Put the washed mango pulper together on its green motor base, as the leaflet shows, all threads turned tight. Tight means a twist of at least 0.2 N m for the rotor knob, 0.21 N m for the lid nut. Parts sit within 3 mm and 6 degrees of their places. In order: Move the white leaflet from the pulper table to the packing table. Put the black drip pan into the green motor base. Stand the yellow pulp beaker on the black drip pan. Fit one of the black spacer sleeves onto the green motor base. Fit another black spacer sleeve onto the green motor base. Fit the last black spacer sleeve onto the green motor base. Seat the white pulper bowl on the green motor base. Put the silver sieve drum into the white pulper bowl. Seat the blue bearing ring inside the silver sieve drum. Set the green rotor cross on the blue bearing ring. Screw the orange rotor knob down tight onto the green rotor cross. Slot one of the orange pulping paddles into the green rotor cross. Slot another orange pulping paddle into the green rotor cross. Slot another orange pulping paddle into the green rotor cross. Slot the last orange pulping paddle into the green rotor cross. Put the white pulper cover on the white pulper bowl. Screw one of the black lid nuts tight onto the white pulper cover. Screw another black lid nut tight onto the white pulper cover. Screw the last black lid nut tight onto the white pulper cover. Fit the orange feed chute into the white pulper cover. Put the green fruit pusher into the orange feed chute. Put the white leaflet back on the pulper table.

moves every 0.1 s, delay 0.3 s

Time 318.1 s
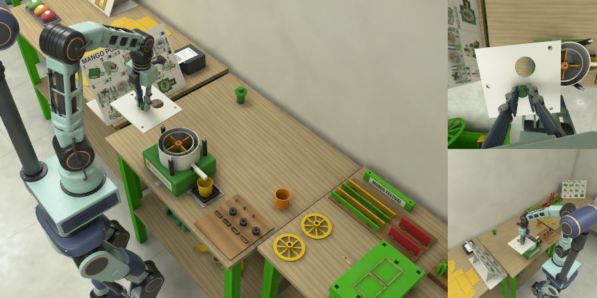C546 R432792597493600506583509444022e398680528

R534522473497505498500
R521527483498503498500
R509524492499502498500
R502517498
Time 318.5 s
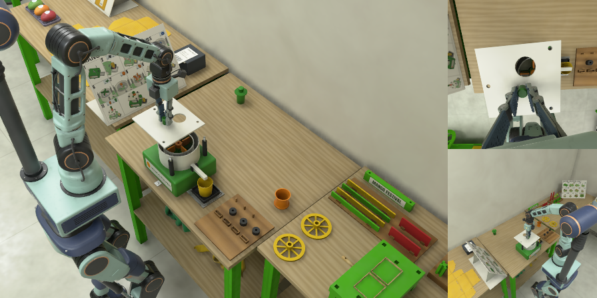C546 R452798582499600502579502438022e402680527

R499508500
hold
hold
R500503501
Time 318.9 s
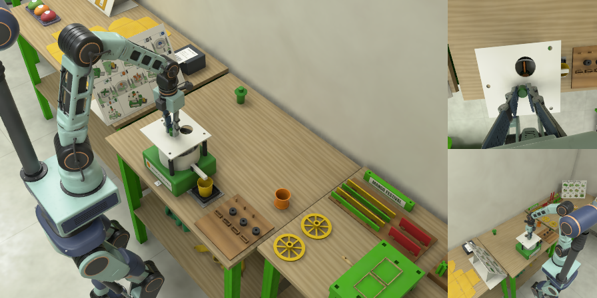C546 R456807579500600500577500437022e409682529

R501507501
R501508501
R500507500
R500509500
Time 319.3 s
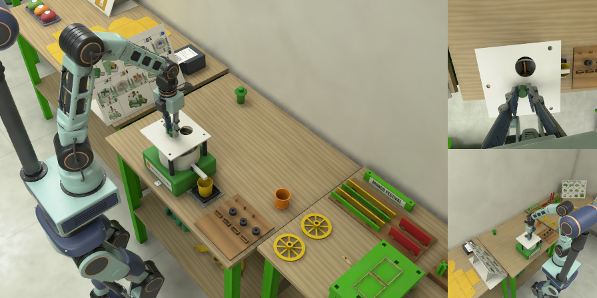C546 R456808580500600500577500437022e410682529

R500511500
R500510500
R500507500
R500504500
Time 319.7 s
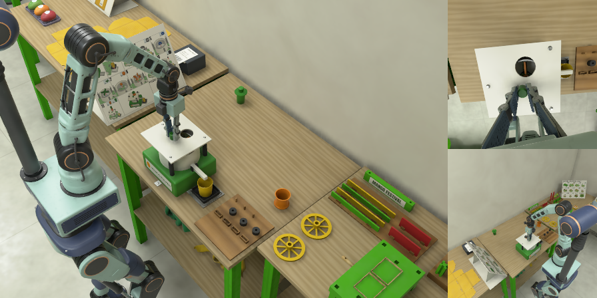C546 R456812580500600500577500437022e413683531

R500504500
R500504499502500501500
hold
hold
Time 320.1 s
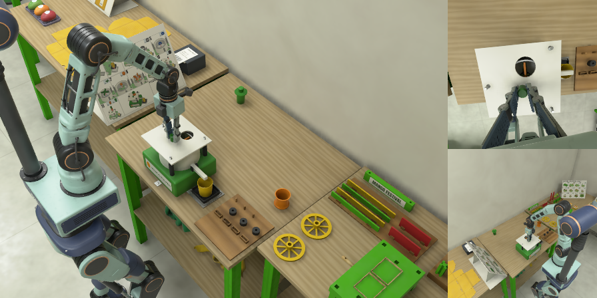C546 R456814580501600499577498436022e414684532

R500496500
R500488500
R500481499
R500481500
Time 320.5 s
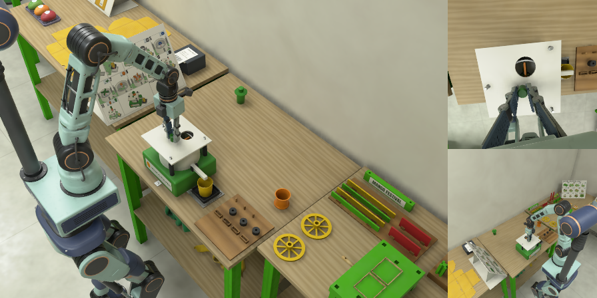C546 R456814580501600500577499436022e414684532

R500489500
R500496501
hold
R500499500
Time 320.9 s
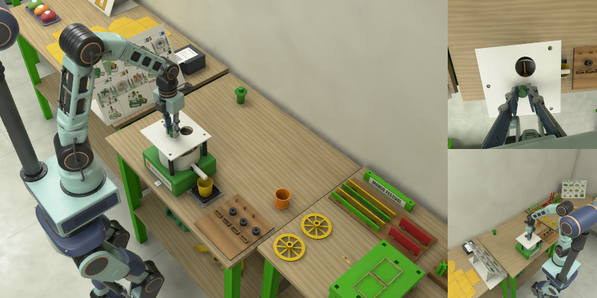C546 R456808580501600501577500436022e410682530

R500500499
R500503500
R500506500
R500508500
R500508500
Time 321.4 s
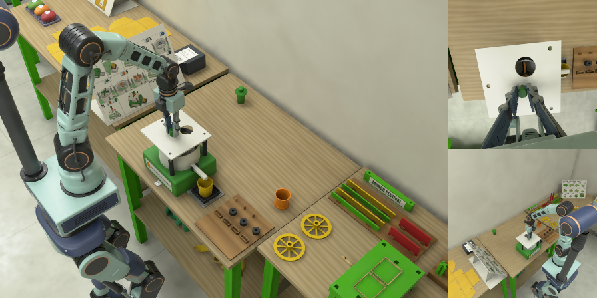C546 R456807580501600501577500436022e410682529

R500509500
R500510500
R500509500
R500507500
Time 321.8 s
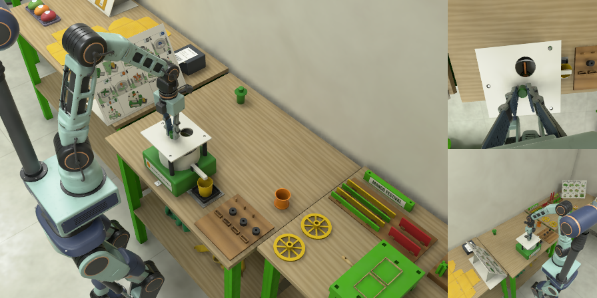C546 R456811580500600501577500436022e412683531

R500505500
hold
hold
R500497500
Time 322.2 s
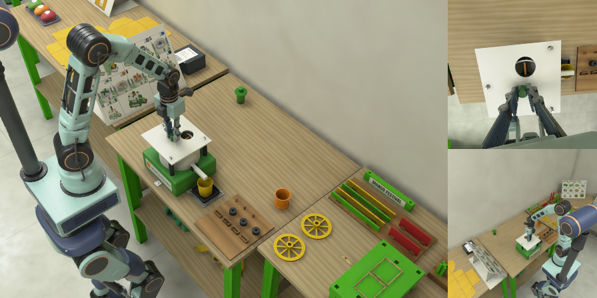C546 R456814580500600501577500436022e414683532

R500490500
R499483500
R499481500501500500500
R500488500
hold
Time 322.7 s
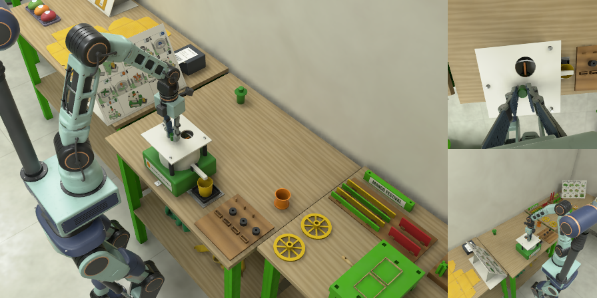C546 R456812580500600501577500436022e413683531

hold
R500499500
R500499500
R500503500
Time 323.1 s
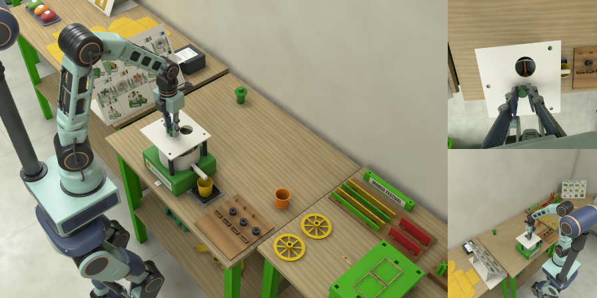C546 R456807580500600501577501436022e410682529

R500506500
R500507500
R500508500
R500510499
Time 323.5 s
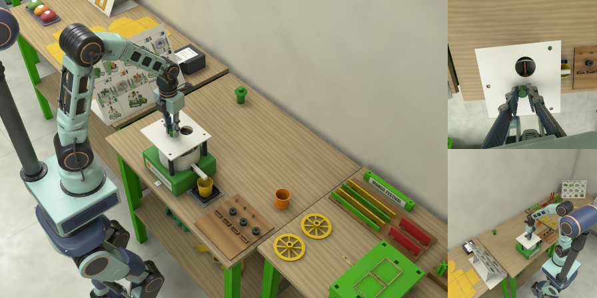C546 R456808580500600501577501436022e410682529

R500510499
R500509500
R500507500
R500504500
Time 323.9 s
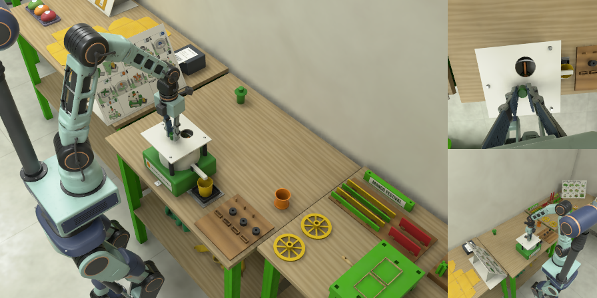C546 R456813580500600501577501436022e413683531

R500501500500500500500
hold
hold
R499502500500500500514
hold
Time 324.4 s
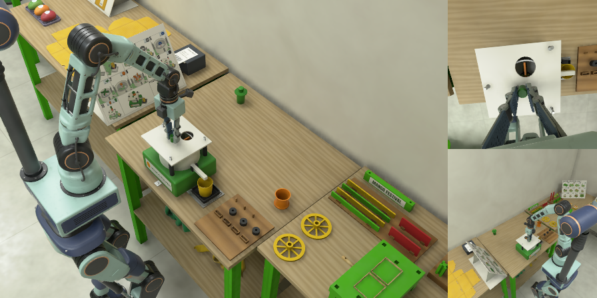C546 R456815580500600501577500436022e415684532

hold
R500500500
R500494500
R500483500
R503474498
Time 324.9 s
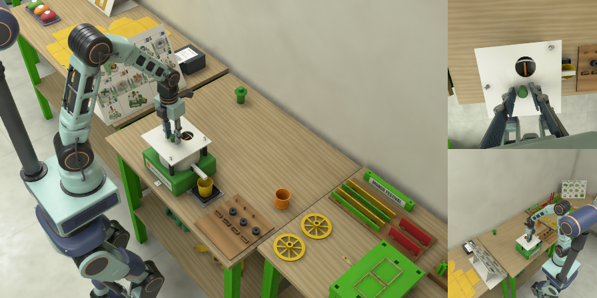C546 R456815580500600501577500436036e415684532

R507471493
R517479483500499500506
R530493470500497500500
R539507462499497501500
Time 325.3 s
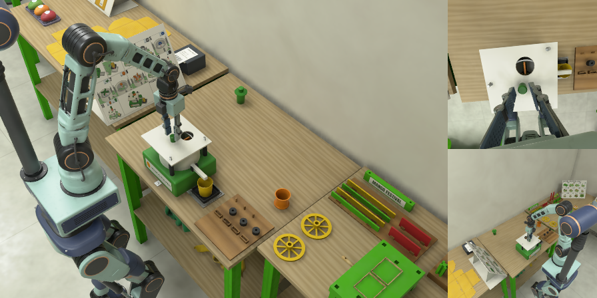C546 R457809579501600501577500436036e410682530

R544517458499497500500
R544522457500497500500
R543523456500496499500e535513489
R543524456499496499500
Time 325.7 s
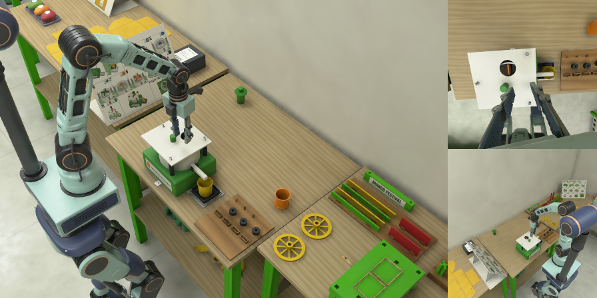C546 R468805568500600501579500439042e411682526

R543524457499497499500
R543526458499497499500
R541530459500497499500
R538536462500497499500
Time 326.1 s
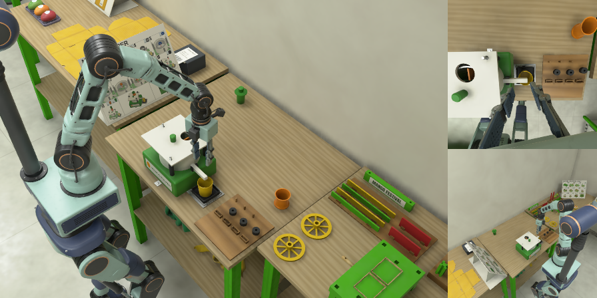C546 R487814549500600501582501443042e427687522

R532542468499498499500
R524544477499498498500
R513540488
R506532495
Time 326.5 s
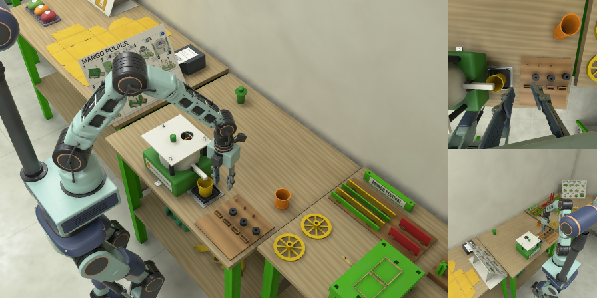C546 R505827532499600501585501447042e443698516

R502523499
R500513500
R500505501
R500501501500500500500
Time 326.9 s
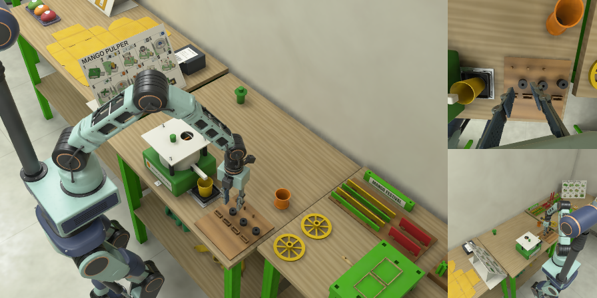C546 R512845525500600500586500449042e455709514

hold
hold
R500505500
R500511500500501500500
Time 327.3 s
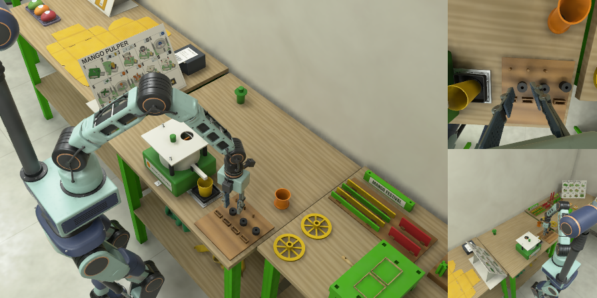C546 R512848525501600500586499449042e457711514

R500515500
R500514500
R500508500
R500502500
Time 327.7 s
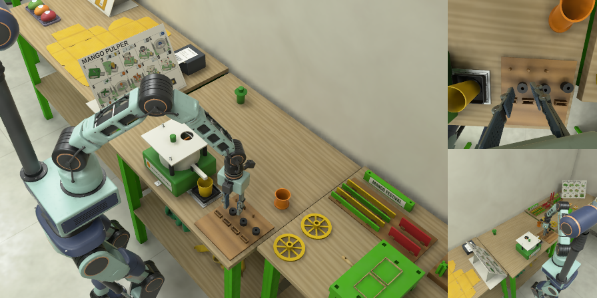C546 R512850525500600500585500448042e458712514

hold
R499501500500500500460
R500500500500500500460
R500500500500500500460
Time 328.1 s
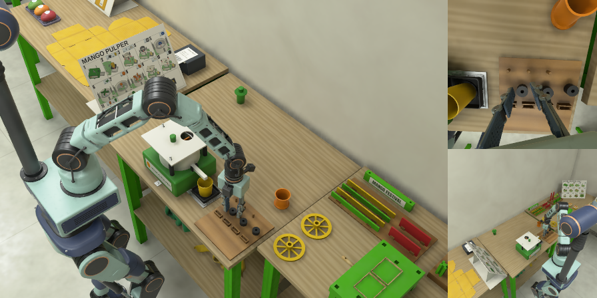C546 R513854525500600500585500448042e460715514

hold
hold
hold
hold
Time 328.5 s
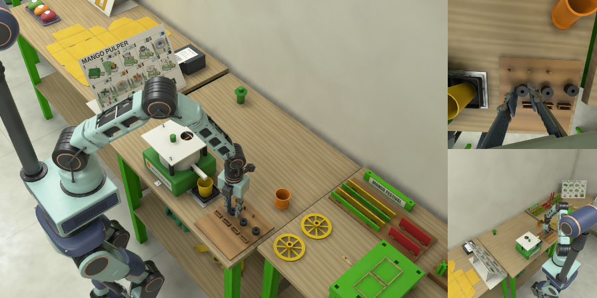C546 R512854525500600500585500448027e460715514

hold
R500490500
R499478501500498500500
R497466507500491500500
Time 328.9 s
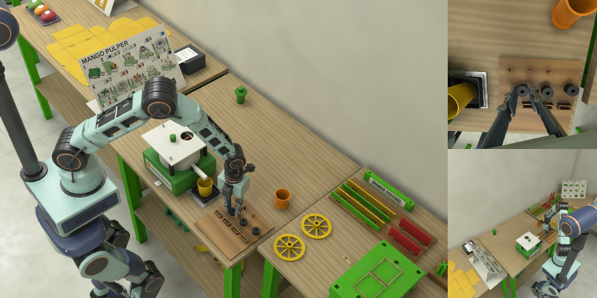C546 R512854525500600500585500448026e460715514

R493460516500482500500
R488459526500470501500
R484460534500459501500
R481464539500453501500
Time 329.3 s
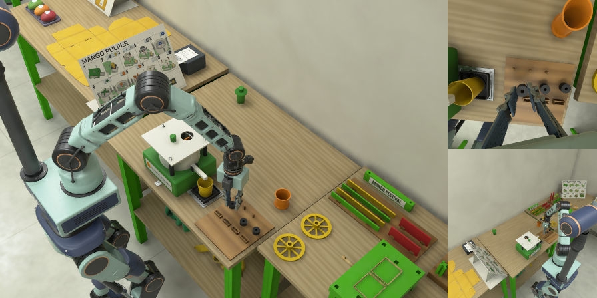C546 R511843527501600500590499456026e456709514

R480466542500449501500
R480467542500449501500
R481466542501449501500
R481467542501450501500
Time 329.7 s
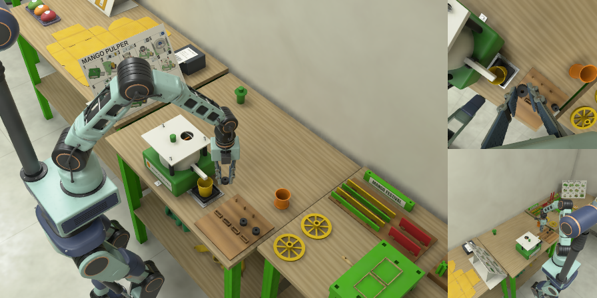C546 R504827542501600499599499517026e445699515

R481467542501449501500
R481469540500452501500
R482472538501454500500e496497500
R484480534501459500500
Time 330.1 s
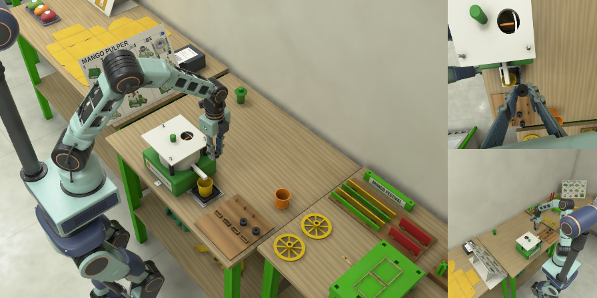C546 R495812560501600500559500581026e438694516

R487490528501466501500
R491504521500475501500
R495515513500485500500
R497518506501492500500
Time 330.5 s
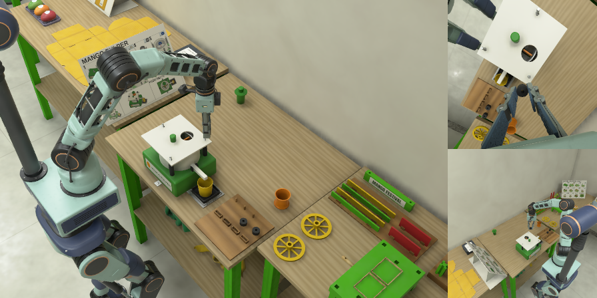C546 R487801576501600500497500600026e435692517

R499515502
R500508500
hold
hold
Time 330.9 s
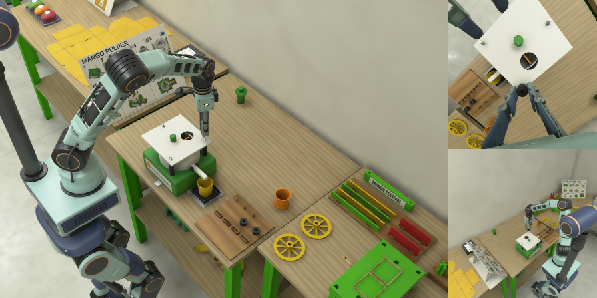C546 R485807581500600500476500597026e440695518

hold
hold
R499504499
R499508499500500499500
R500509500
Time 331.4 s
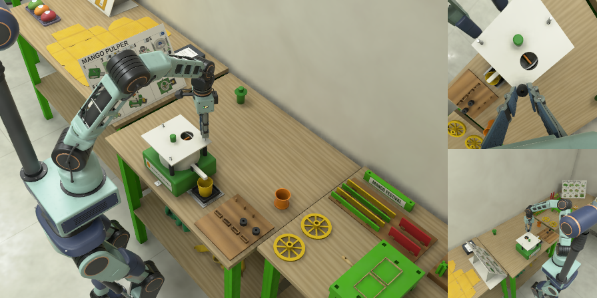C546 R485808581501600501476499597026e440695518

R500508501
R500508500
R500508500
hold
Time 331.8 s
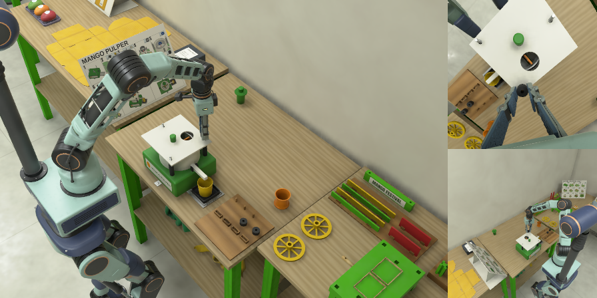C546 R485811581501600501476500597026e441696519

R500502500
hold
hold
R500502500501525500500
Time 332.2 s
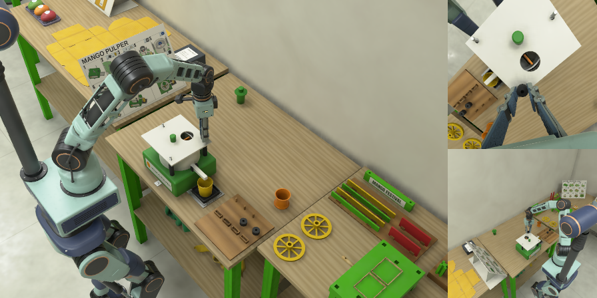C546 R485813581501600501476500597026e442697519

R500502500501549500500
R500502500501559500500
R500502500501560500500
R500502500501559500500
R500502500501559500500
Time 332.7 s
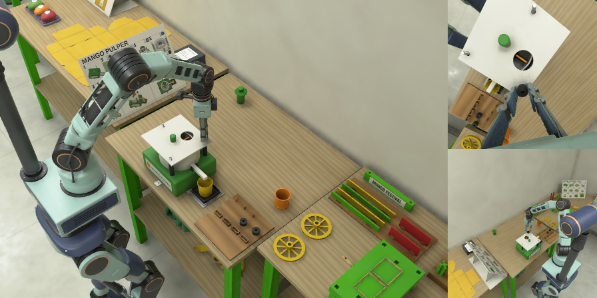C546 R485813581501600501511499599026e440695522

R500502499501560500500
R500502499501560500500
R500502499501559500500
R500502499501559500500
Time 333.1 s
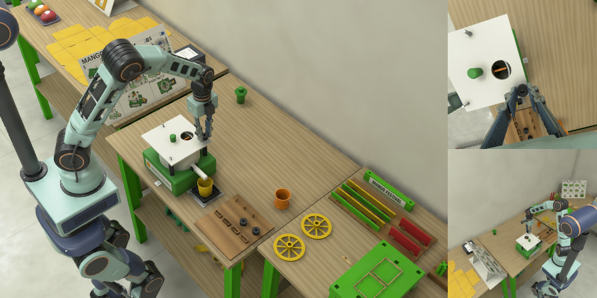C546 R485813581501600500584499555026e436693528

R500502499501560500500
R500502499500560500500e494499509
R500502500500559500500
R500502499501560500500
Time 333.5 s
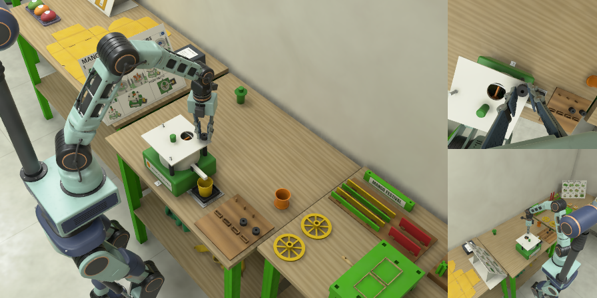C546 R485813581501600501595499470026e432691534

R500502499501559500500
R500502499501559501500
R500502500501559501500
R500502500501560500500
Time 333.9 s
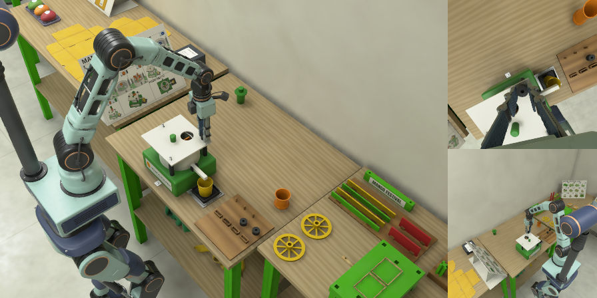C546 R485814581502600501537500407026e428691538

R500502500501560500500
R500502500502559500500
R500502500502559500500
R500502500501560499500
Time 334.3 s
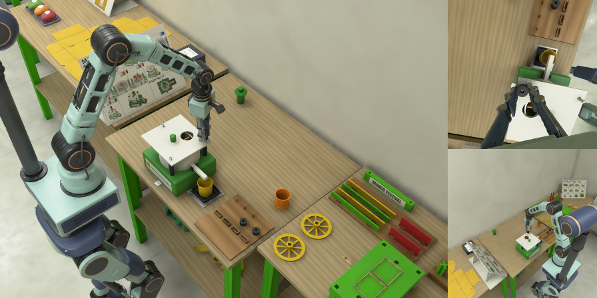C546 R485814581502600500451501413026e425691543

R500502500501560499500
R500502500501559500500
R500501500500559500500e494502509
R500501500500556500500
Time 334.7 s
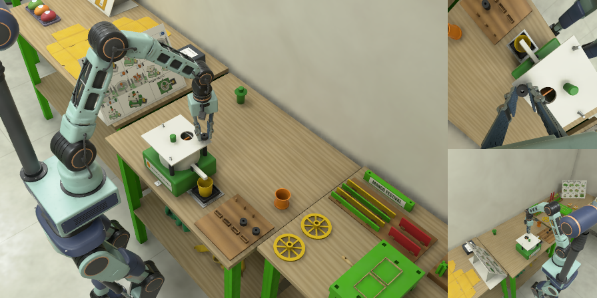C546 R485814581501600501402501482026e422691548

R501501500501537500500
R501501500500514500510
R501501500500503500509
hold
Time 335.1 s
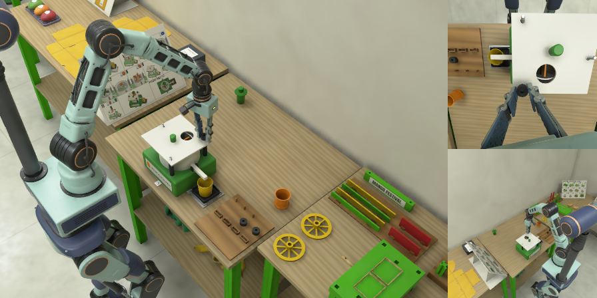C546 R485814581501600501423500563026e419692552

hold
R499500500500496500500
R500500500500475500500
R500500500500453500500
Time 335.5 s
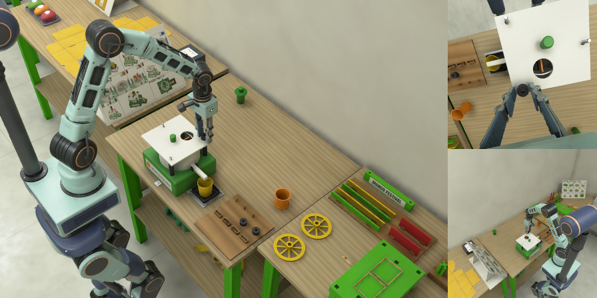C546 R485814581501600501431500573035e419692553

R500500500500443499500
R500500500499442499500
R500500500499442500500
R500500500499441500500
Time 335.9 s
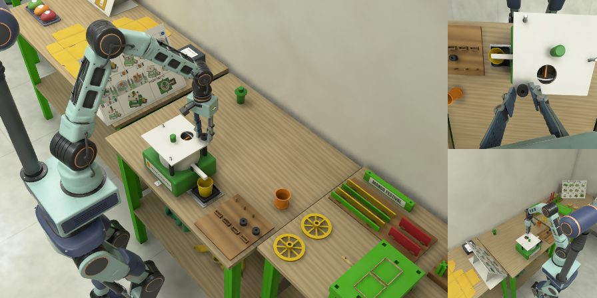C546 R485814581501600501410501544035e421692551

R500500500500441500500
R499500500500442500500
R500500500499442500500
R500500500499441500500
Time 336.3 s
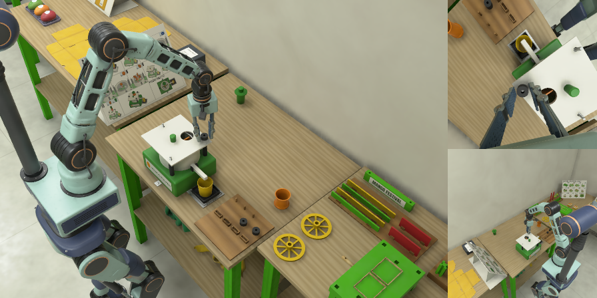C546 R485814581502600500409502458035e423691546

R500500500500441500500
R500500499500442500500
R500500500499441500500
R500500500499441500500
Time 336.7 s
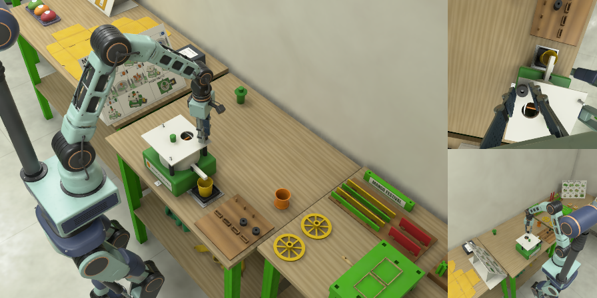C546 R485814581502600501475501403035e426691542

R500500500499441500500e510501486
R500500500500441500500
R500500500500442500500
R500500500500441500500
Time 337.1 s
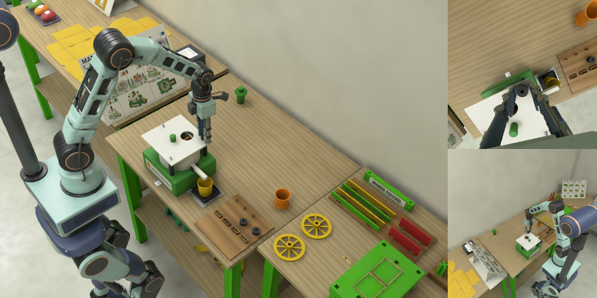C546 R485814581502600501559500419035e429691537

R500500500499442500500
R500500500499442500500
R500500500500441500500
R500500500500442500500
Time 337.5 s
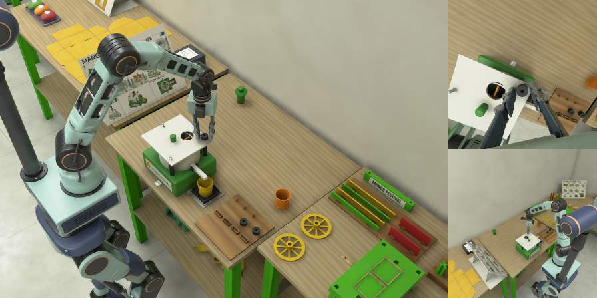C546 R485814581501600501600499495035e433692531

R500500500500442499500
R500500501500442499500
R499500500499441500500
R500500500499445500500
